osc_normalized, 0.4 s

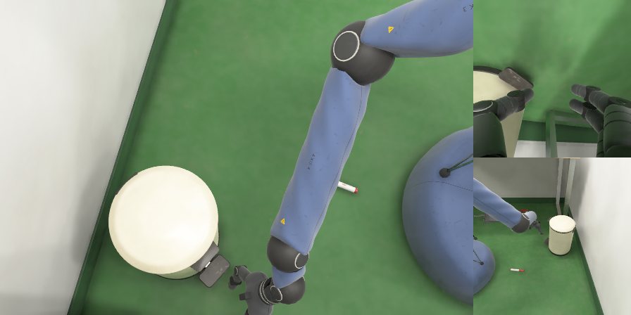R 797 -217 131, 42 -11 -90, 41 91 9, 65, tips 0 -45 172, 15 43 173, -15 43 173. Camera 817 -241 1411, -18 -23 -96, -84 54 3

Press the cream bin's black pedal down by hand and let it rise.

[0.080, -0.283, -0.230, 0.000, 0.000, 0.000, 0.14, 0.000, 0.000, 0.000, 0.000, 0.000, 0.000, 0.000, 0.000, 0.000]
